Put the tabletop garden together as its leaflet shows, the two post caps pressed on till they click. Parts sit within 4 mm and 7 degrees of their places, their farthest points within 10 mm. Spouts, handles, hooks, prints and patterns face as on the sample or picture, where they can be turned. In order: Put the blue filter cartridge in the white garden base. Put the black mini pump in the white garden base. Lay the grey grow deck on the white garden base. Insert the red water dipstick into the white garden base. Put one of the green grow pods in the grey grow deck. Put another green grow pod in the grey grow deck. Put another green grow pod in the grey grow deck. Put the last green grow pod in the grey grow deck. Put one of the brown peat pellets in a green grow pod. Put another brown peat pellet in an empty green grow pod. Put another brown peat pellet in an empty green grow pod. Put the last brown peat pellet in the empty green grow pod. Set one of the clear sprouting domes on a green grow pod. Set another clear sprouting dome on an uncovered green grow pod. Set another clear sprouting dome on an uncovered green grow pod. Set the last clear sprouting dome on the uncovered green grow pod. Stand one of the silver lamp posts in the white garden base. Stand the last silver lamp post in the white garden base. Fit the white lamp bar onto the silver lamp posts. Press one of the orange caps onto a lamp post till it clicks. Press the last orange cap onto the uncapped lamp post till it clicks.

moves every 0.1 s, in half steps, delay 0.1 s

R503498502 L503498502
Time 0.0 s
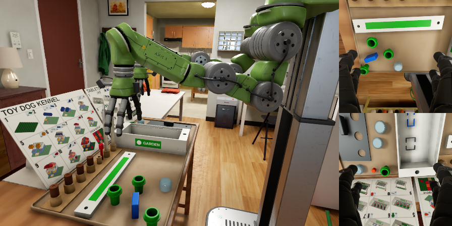C517 R464557504500600500474500403126t518426647i518574647m482574647r482426647e540511505 L465557398500600500526500597126t518574647i518426647m482426647r482574647e539519406

R504494500 L503494502
R504486500e497488501 L502484501e496488500
R502474501e497474501 L502474501e496476500
R502462501e497464501 L504462500e497466501
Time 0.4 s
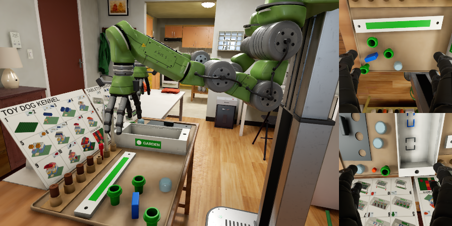C517 R464553504500600500474500403126t518426647i518574647m482574647r482426647e540507505 L465553398500600500526500597126t518574647i518426647m482426647r482574647e539516406

R504454500e497458501 L504452500e497458501
R506450501e497456501 L503450502e496454500
R503452502e497454501 L503454502e497454501
R503456502e497454501 L503454502e497456501
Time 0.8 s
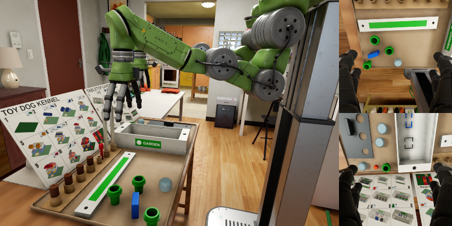C517 R464543504500600500474500403126t518426647i518574647m482574647r482426647e540498505 L466543398500600500526500597126t518574647i518426647m482426647r482574647e539506406

R503454502e497454501 L503452502e496454500
R503454502e497456501 L502454501e496456500
R503456502e497458501 L502456501e496458500
R503458502e497458501 L503456502e497460501
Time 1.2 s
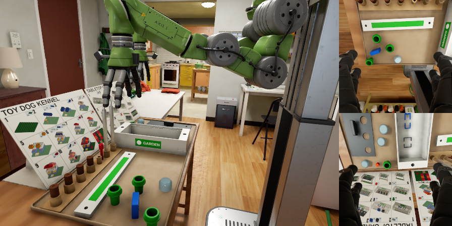C517 R464533504500600500474500403126t518426647i518574647m482574647r482426647e540488505 L465533398500600500526500597126t518574647i518426647m482426647r482574647e538496406

R503458502e497458501 L503458502e497460501
R503456502e497458501 L503456502e497460501
R504460500e497460501 L504458500e497462501
R504462500e497462501 L504460500e497462501
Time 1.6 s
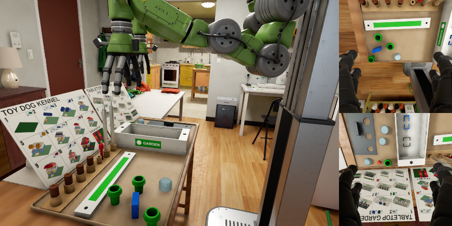C517 R464525504500600500474500403126t518426647i518574647m482574647r482426647e540479505 L465525398500600500526500597126t518574647i518426647m482426647r482574647e539487406

R503460502e496462500 L503460502e497462501
R503460502e494462501 L503460502e496462500
R503466502e497464501 L503464502e496466500
R503474502e500470500 L503474502e497472501
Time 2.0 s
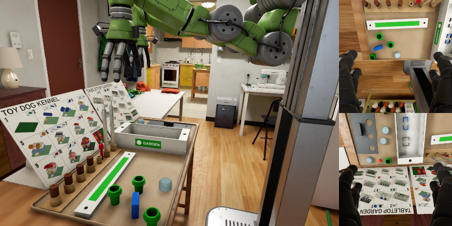C517 R464516504500600500474500403126t518426647i518574647m482574647r482426647e540471505 L465516398500600500526500597126t518574647i518426647m482426647r482574647e539479406

R504484500e497482501 L503486502e497484501
R504494500
hold
L502496501
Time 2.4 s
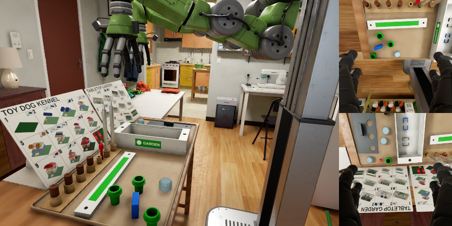C517 R464515504500600500474500403126t518426647i518574647m482574647r482426647e540469505 L466516398500600500526500597126t518574647i518426647m482426647r482574647e539477406

hold
hold
B504500500
B513498500
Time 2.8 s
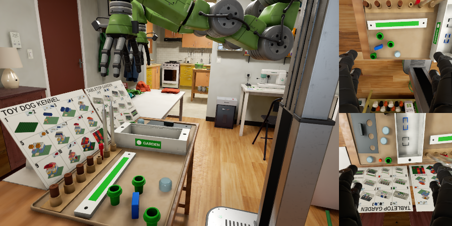C517 R464515504500600500474500403126t518426647i518574647m482574647r482426647e539469506 L465515398500600500526500597126t518574647i518426647m482426647r482574647e538477406

B524497500
B533496500
B538495500
B538495500
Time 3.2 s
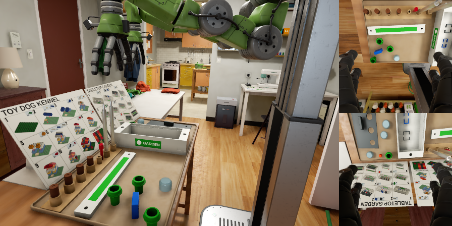C517 R451515509500600500474500403126t518426647i518574647m482574647r482426647e527468511 L453515403500600500526500597126t518574647i518426647m482426647r482574647e526477411

B533496500
B524497500
B511499500
hold
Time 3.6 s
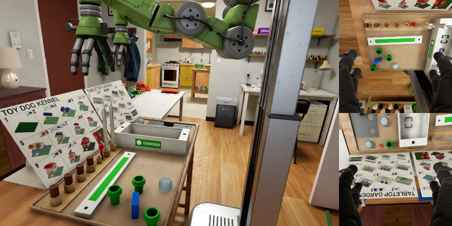C517 R439516514501600500474500403126t518426647i518574647m482574647r482426647e518469515 L441516408501600500526500597126t518574647i518426647m482426647r482574647e516477415

hold
hold
hold
hold
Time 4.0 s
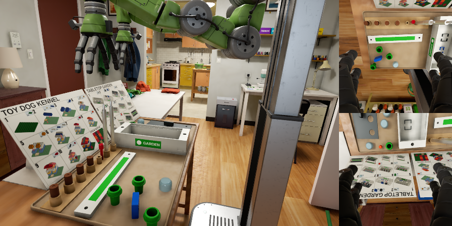C517 R443515512500600500474500403126t518426647i518574647m482574647r482426647e517468514 L444515406500600500526500597126t518574647i518426647m482426647r482574647e516477415

hold
hold
hold
hold
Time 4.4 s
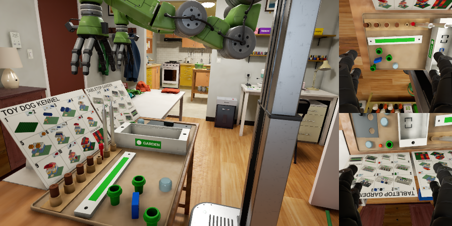C517 R440516514500600500474500403126t518426647i518574647m482574647r482426647e517468515 L442516407500600500526500597126t518574647i518426647m482426647r482574647e516477415

L520508491499506502500t500499500i500501500m500501500r500499500
R503498502 L526528481499514502500t500493500i500507500m500507500r500493500
L529554471500524500500t500488500i500512500m500512500r500488500
L532572463500532500500t500489500i500512500m500512500r500488500
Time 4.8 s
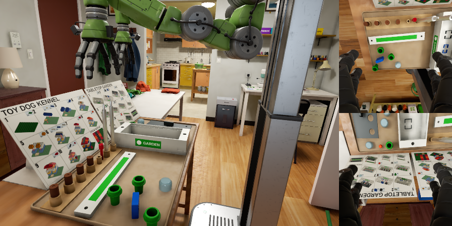C517 R441515513500600500474500403126t518426647i518574647m482574647r482426647e517468515 L447522403499600500536500593119t518567647i518433647m482433647r482567647e520483414

L538582458500536500500t500491500i500511500m500511500r500489500
L542582455500538500500t500494500i500511500m500511500r500489500
L543584456500538500500t500495500i500511500m500511500r500489500
L543584456500538500500t500495500i500511500m500511500r500489500
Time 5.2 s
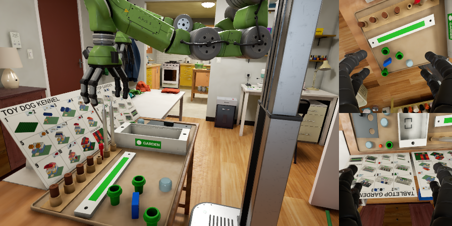C517 R441515513500600500474500403126t518426647i518574647m482574647r482426647e517468515 L456543392499600501563500577092t518557647i518448647m482448647r482552647e528498412

L541584457498538499500t500493500i500511500m500511500r500489500
L538582458498538499500t500492500i500511500m500511500r500489500
L538584458500538500500t500492500i500512500m500512500r500488500
L539584456499538502500t500491500i500512500m500512500r500488500
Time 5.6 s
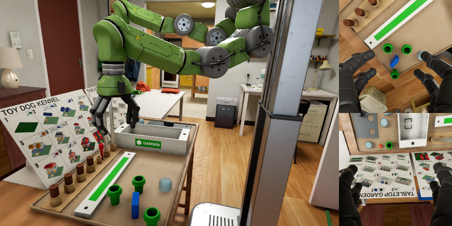C517 R441515513500600500474500403126t518426647i518574647m482574647r482426647e517468515 L464562382500600501583500556070t518547647i518461647m482461647r482539647e535511410

L542582455499538502500t500491500i500512500m500512500r500488500
L542582455499540502500t500491500i500512500m500512500r500488500
L541582457497540501500t500490500i500507500m500507500r500493500
L540580459497538501500t500488500i500506500m500506500r500494500
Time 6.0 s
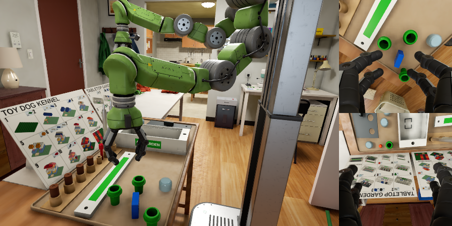C517 R441515513500600500474500403126t518426647i518574647m482574647r482426647e517468515 L472578373500600500594500533049t518537647i518472647m482472647r482527647e540520410

L535574463500534500500t500488500i500504500m500504500r500496500
L529560468500528500500t500496499i500507498m500507498r500493498
L523544479497520501500t500486495i500523492m500523492r500477492
L516526486497514501500t500496500i500501500m500501500r500499500
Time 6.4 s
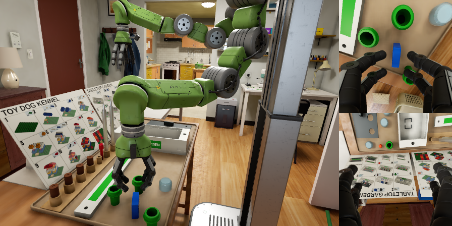C517 R441515513500600500474500403126t518426647i518574647m482574647r482426647e517468515 L478593366500600501599500512028t518526646i518482645m482482645r482518645e543524409

L509510494t500490498i500509497m500509497r500491497
Lt500503503i500488504m500488504r500512504
Lt500503501i500492502m500492502r500508502
hold
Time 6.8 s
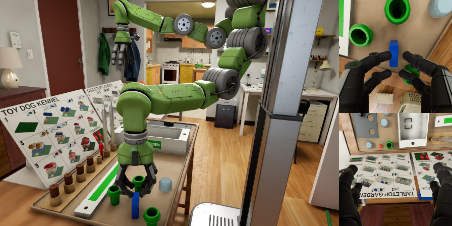C517 R441515513500600500474500403126t518426647i518574647m482574647r482426647e517468515 L479594365500600500600500509028t518523646i518479646m482479646r482521646e543524408

hold
hold
L502498504
hold
hold
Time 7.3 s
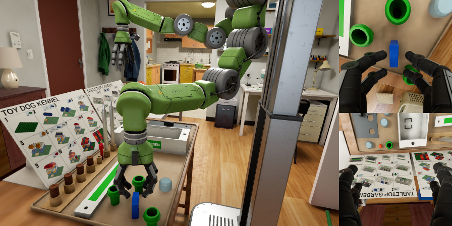C517 R441515513500600500474500403126t518426647i518574647m482574647r482426647e517468515 L479594365500600500600500509031t518524646i518477646m482477646r482523646e543524409

hold
L501506503
L499518502
L497530501
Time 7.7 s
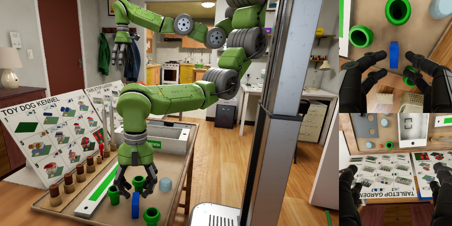C517 R441515513500600500474500403126t518426647i518574647m482574647r482426647e517468515 L479597365500600500600500510031t518524646i518477646m482477646r482523646e542524408

L497536501
L501532503
L502518501
L502506501
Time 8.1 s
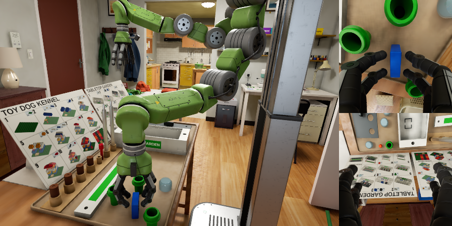C517 R441515513500600500474500403126t518426647i518574647m482574647r482426647e517468515 L478603365500600500600500509031t518524646i518477646m482477646r482523646e541525408

hold
hold
Lt500498500i500502500m500502500r500498500
Lt500492500i500508500m500508500r500492500
Lt500493500i500506500m500506500r500495500
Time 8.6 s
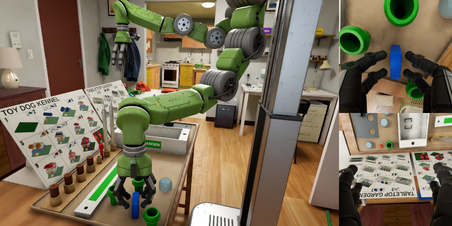C517 R441515513500600500474500403126t518426647i518574647m482574647r482426647e517468515 L478603365500600500600500509026t518521646i518479646m482479646r482521646e541525408

Lt500495499i500508498m500508498r500492498
Lt500499500i500501500m500501500r500499500
Lt500498500i500501500m500504500r500496500
Lt500494498i500507498m500507498r500493498
